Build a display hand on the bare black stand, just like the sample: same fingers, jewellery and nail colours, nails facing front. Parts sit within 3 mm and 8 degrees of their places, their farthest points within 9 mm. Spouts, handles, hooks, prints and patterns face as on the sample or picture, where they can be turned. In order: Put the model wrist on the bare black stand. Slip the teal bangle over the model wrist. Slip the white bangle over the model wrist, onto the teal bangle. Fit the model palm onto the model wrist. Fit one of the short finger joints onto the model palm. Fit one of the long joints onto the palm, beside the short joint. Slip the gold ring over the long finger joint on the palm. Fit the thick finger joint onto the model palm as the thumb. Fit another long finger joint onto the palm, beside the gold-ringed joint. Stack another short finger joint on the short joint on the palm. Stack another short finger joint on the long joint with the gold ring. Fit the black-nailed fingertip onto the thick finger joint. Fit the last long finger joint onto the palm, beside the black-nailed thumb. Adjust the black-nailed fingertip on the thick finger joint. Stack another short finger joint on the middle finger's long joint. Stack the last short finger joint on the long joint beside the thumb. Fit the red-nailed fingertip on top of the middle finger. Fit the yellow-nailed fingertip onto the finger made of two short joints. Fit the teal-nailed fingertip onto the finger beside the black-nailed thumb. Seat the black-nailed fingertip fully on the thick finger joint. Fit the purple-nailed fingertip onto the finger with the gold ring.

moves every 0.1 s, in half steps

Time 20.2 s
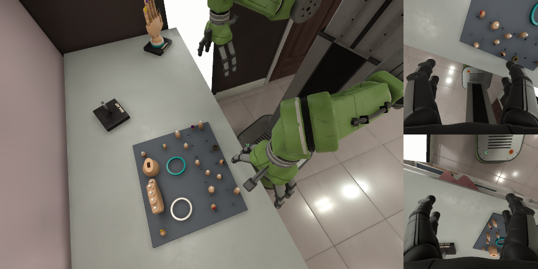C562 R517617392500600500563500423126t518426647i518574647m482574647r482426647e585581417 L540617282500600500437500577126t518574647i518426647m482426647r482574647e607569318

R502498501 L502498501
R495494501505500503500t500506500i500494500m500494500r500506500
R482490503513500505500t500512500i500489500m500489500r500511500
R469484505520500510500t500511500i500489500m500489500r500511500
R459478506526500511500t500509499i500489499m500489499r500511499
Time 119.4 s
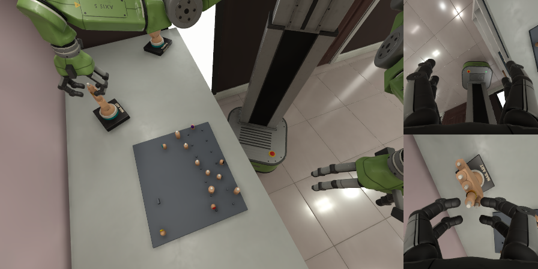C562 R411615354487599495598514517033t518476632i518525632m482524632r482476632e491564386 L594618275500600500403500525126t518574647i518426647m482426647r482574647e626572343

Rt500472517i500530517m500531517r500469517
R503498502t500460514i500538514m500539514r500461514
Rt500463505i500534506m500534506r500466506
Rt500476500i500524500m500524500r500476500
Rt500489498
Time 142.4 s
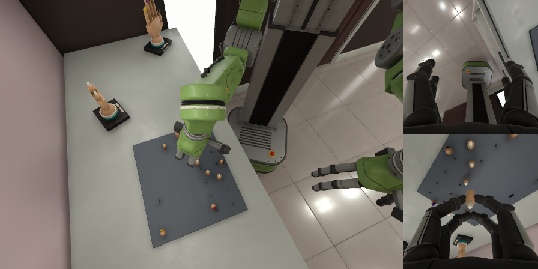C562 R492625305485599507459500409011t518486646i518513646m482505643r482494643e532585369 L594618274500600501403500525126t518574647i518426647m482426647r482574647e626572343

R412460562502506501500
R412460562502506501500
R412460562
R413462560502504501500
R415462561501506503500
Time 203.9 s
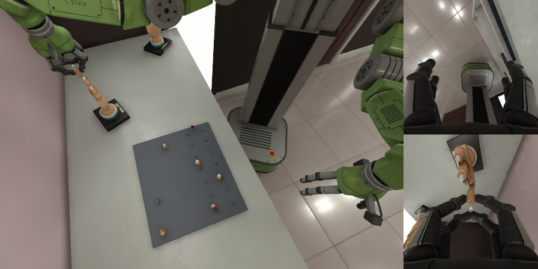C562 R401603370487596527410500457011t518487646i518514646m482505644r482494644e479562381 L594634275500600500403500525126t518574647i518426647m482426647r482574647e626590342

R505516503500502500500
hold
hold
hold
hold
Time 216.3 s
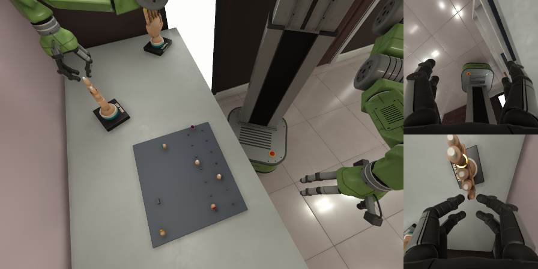C562 R398614375503600497411501454021t519482646i518518647m482518646r482482646e471557393 L594634275500600500403500525126t518574647i518426647m482426647r482574647e626590342

R504492500508466510500
R504492500508472507500
R503494502505482503500
R503496502502492501500
hold
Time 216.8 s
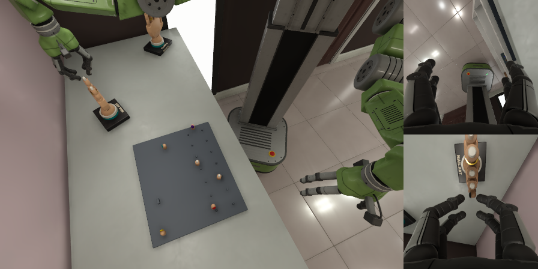C562 R397613375498600502423500436021t519482646i518518647m482519646r482482646e473560392 L594634275500600500403500525126t518574647i518426647m482426647r482574647e626590342

hold
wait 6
R503498502t500505500i500495500m500496500r500504500
R503500502
R503500502502500501500t500505500i500495500m500496500
R502502504t500504500i500495500m500496500r500504500
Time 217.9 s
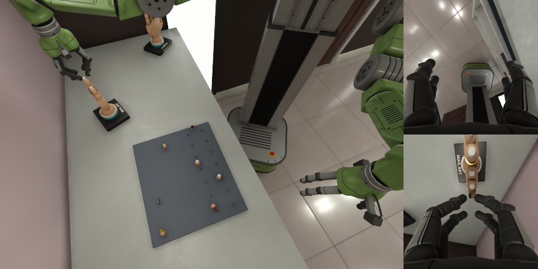C562 R397613375498600503423500436012t519486646i518514647m482515646r482485646e473560392 L594634275500600500403500525126t518574647i518426647m482426647r482574647e626590342

R501504503m500496500r500504500
R502504501499502502500t500501500i500498500m500499500r500501500
R503504502t500506498i500491497m500491497r500509497
R505506503t500501500i500499500m500499500r500501500
R505508503t500504498i500494497m500495498r500505498
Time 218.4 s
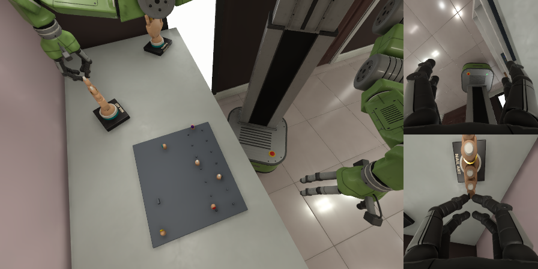C562 R397615375497600502422499437005t519490646i518510646m482509645r482492645e474561392 L594634275500600500403500525126t518574647i518426647m482426647r482574647e626590342

R505510503t500505498i500492497m500496499r500504499
R505510503
R505512503m500497499r500503499
R505514503
R506514506
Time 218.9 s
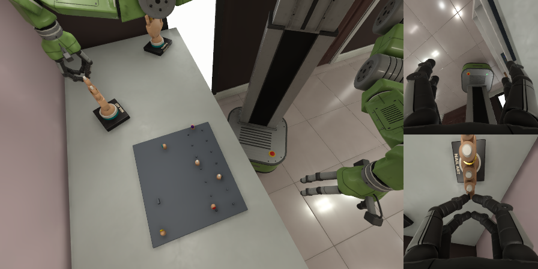C562 R397616375497600502422499437005t519490646i518511646m482507645r482494645e474561392 L594634275500600500403500525126t518574647i518426647m482426647r482574647e626590342

R506516506
R507518504
R507522504
R507524504
R508524502
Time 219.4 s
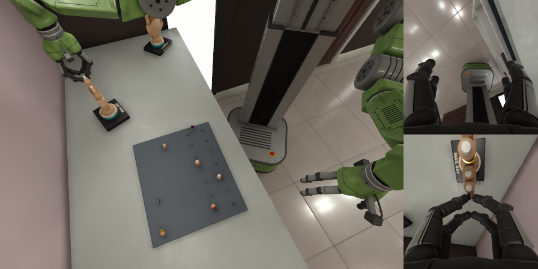C562 R396616376496600501422498437005t519490646i518511646m482507645r482494645e473561392 L594634275500600500403500525126t518574647i518426647m482426647r482574647e626590342

hold
R508522502
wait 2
R508516502
R508512502
R508508502
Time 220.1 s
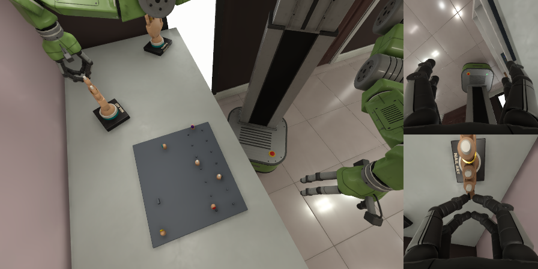C562 R396616376497600501422498437005t519490646i518511646m482507645r482494645e473561392 L594634275500600500403500525126t518574647i518426647m482426647r482574647e626590342

R508504502
R508504502
R508504502
hold
hold
R508494502t500504499i500493498m500498499r500502499
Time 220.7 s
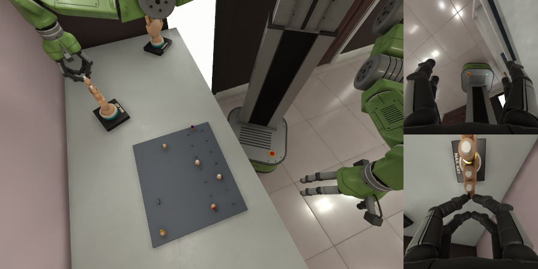C562 R397616376497600502422499437005t519490646i518511646m482507645r482494645e474561392 L594634275500600500403500525126t518574647i518426647m482426647r482574647e626590342

R508484502t500501500i500498500m500499500r500501500
R506478501t500499500i500501500m500501500r500499500
R503474502t500498500i500502500m500502500r500498500
Rt500496500i500504500m500504500r500495500
R503490502m500505501r500494501
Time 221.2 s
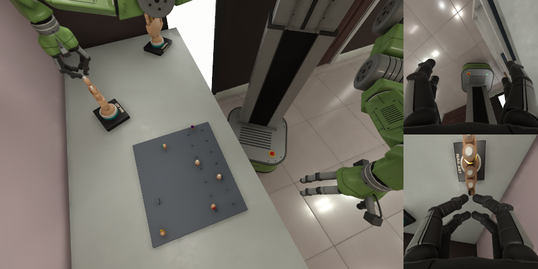C562 R397612376497600502422499437008t519488646i518512646m482509645r482492645e474560392 L594634275500600500403500525126t518574647i518426647m482426647r482574647e626590342

Rt500497500i500502500
Rm500504501
Rr500498501
Ri500501500m500502501
R505484503t500494501i500507501m500507501r500493501
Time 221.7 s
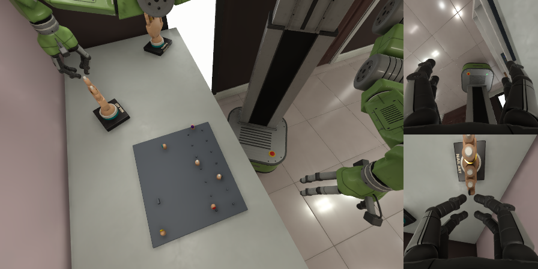C562 R397612376498600503422500437013t519485646i518514646m482514646r482486646e473560392 L594634275500600500403500525126t518574647i518426647m482426647r482574647e626590342

R505456503t500493500i500507500r500492500
R514438488502498501500i500506500m500506500
R530438462502494501500
R547454437502492501500
R560474422501490503500
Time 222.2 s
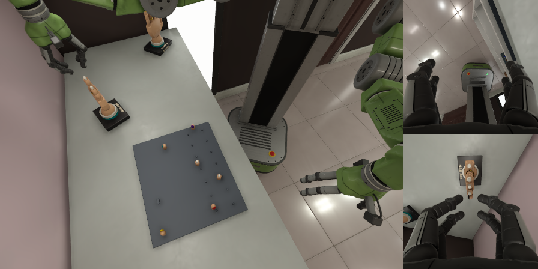C562 R403599366496600503425499434026t519479646i518521646m482521646r482479646e476558388 L594634275500600500403500525126t518574647i518426647m482426647r482574647e626590342

R568490417502490501500
R571498416502490501500
R572502417500490500500e545508459 Le498502499
R573504420500490500500
R575504424502490501500
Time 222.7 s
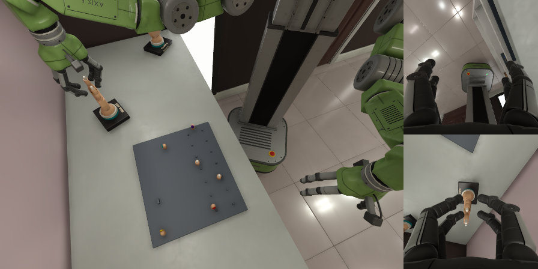C562 R421599344494600504432499427026t519479646i518521646m482521646r482479646e488563377 L594634275500600500403500525126t518574647i518426647m482426647r482574647e626591342

R580508424501490503500
R582510428501490503500
R583512431502490501500
R585514432502490501500
R587514435502490501500
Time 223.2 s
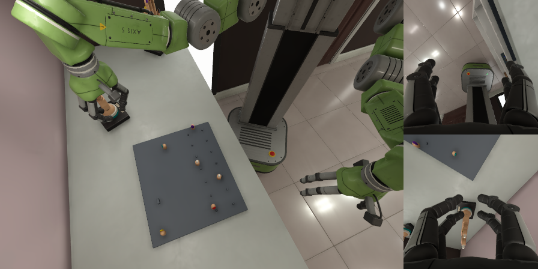C562 R442603324491599505439498421026t519479646i518521646m482521646r482478646e501569369 L594634275500600500403500525126t518574647i518426647m482426647r482574647e626591342

R590514439502490501500
R592516443500490500500
R593518446500490500500
R593522448502490501500
R596522452502490501500
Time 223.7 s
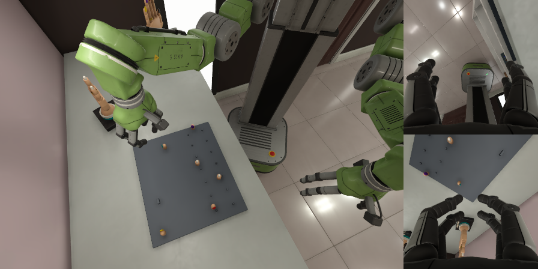C562 R466608309489599505446498416026t519479646i518521646m482521646r482478646e514575364 L594634275500600500403500525126t518574647i518426647m482426647r482574647e626591342

R597526455502490501500
R596526459501490503500
R599530463501490503500
R598532468502490501500
R599536470502490501500
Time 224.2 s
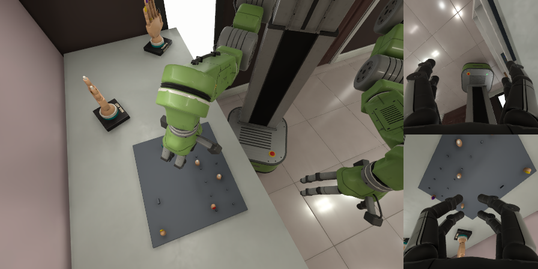C562 R491616299486599506454499411026t519479646i518521646m482521646r482478646e528582361 L594634275500600500403500525126t518574647i518426647m482426647r482574647e626591342

R597542474502490501500
R594550479502490501500
R584558485502490501500
R570568492502490501500
R545568499502490501500
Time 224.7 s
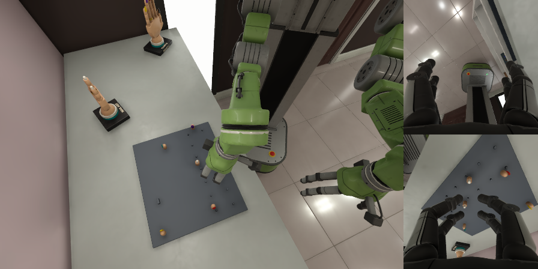C562 R513632294484598507463500407026t519479646i518521646m482521646r482478646e539592361 L594634274500600500403500525126t518574647i518426647m482426647r482574647e626591342

R519560504
R501542505500496500500
R497524505
R498510503
hold
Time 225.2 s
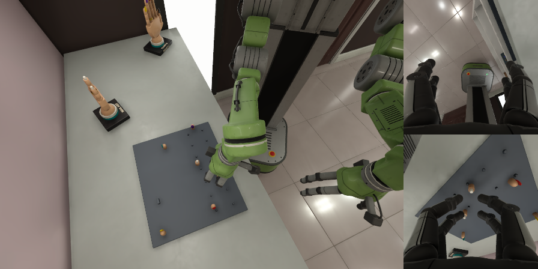C562 R513640294483598507465501406026t519479646i518521646m482521646r482478646e540597363 L594634275500600500403500525126t518574647i518426647m482426647r482574647e626591342

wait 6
R499500502
hold
hold
hold
R501514503498500499500e498514499
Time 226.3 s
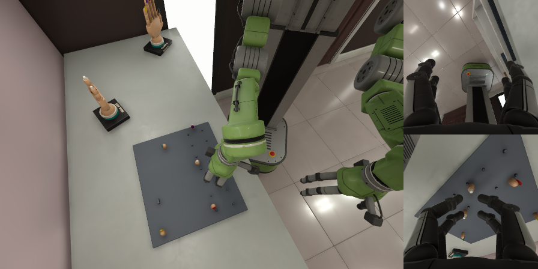C562 R513641294483598507465500406026t519479646i518521646m482521646r482478646e540597364 L594634274500600500403500525126t518574647i518426647m482426647r482574647e626591342

R499534502
R499544502
R498540499
R501532503
R501516503
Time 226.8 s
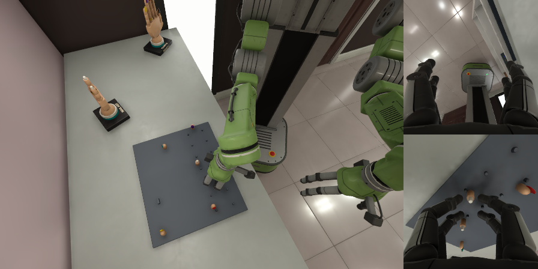C562 R513651294484598506465500406026t519479646i518521646m482521646r482478646e540601365 L594634274500600500403500525126t518574647i518426647m482426647r482574647e626592342

hold
hold
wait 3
R502500501t500505500i500495500m500495500r500505500
Rt500510500i500490500m500490500r500510500
R503500502t500502499i500496499m500496499r500503499
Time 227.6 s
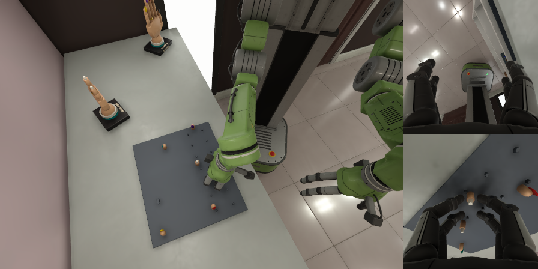C562 R513651294484599506465500406019t519483646i518517647m482517647r482482646e540601365 L594634274500600500403500525126t518574647i518426647m482426647r482574647e626592342

Rt500506498i500490497m500490497r500509497
Rt500499500i500499500m500497500r500502500
Rt500498501i500502501
Rm500500502r500501502
R499496502t500501500i500498499m500499500r500500501
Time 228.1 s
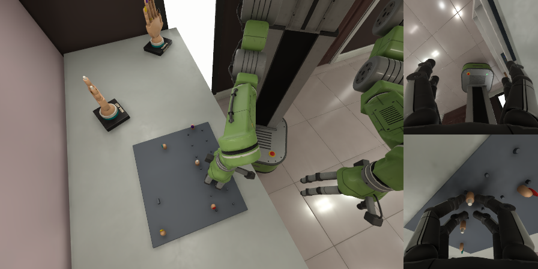C562 R513652294484599506465500406016t519483646i518515646m482512646r482487646e540601365 L594634274500600500403500525126t518574647i518426647m482426647r482574647e626592342

R498478503500502500500t500506498i500491497m500493497r500507497
R490460508t500502500i500498500m500499500r500502500
R467444524500504500500i500501500r500501500
R440438541500504500500t500504499i500495498m500496499r500504499
R425440551500506500500t500509497i500488495m500489495r500511495
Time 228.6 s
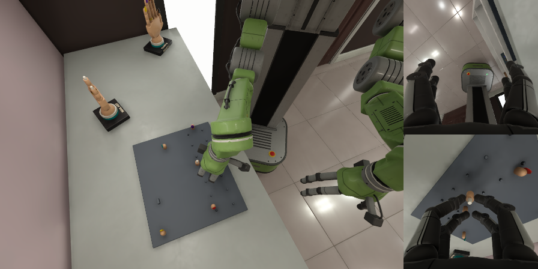C562 R506641298484599506463500407013t519485646i518514646m482509646r482490646e537600366 L594634274500600500403500525126t518574647i518426647m482426647r482574647e626592342

R419446554500506500500t500510496i500484494m500486493r500514494
R418450556500506500500
R418450556502506501500t500511496i500485494m500488495r500512495
R418452556502506501500
R418454556502506501500
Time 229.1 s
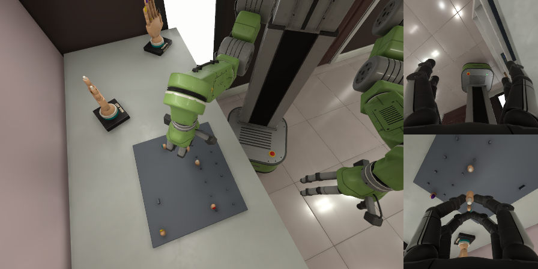C562 R485628312485599506458499409010t519486646i518512646m482505645r482494644e529595371 L594634275500600500403500525126t518574647i518426647m482426647r482574647e626592342

R417456558502506501500
R417454558500506500500
R417456558500506500500
R418456556502506501500
R418458556502506501500
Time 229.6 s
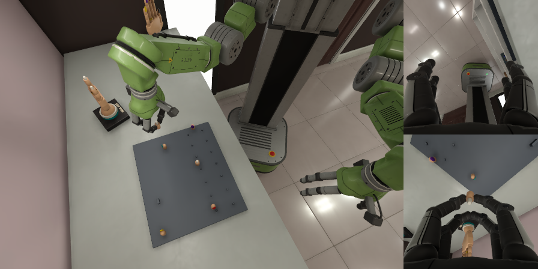C562 R462617327486599507453500412010t519486646i518512646m482505645r482494645e519587375 L594634275500600500403500525126t518574647i518426647m482426647r482574647e626592342

R418458556502506501500
R420460557499506502500
R417458558499506502500
R417460558502506501500
R417460558502506501500
